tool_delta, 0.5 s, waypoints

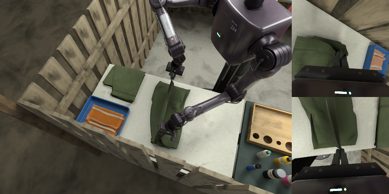R 87 1055 680, -13 99 -3, -92 -11 36, 4. L -18 1127 291, -50 84 -20, -87 -48 14, 2. Base. Camera 1211, -8 89 45, 100 9 0

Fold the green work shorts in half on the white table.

R503467467496503500502 L509488483491507524498 B500500500
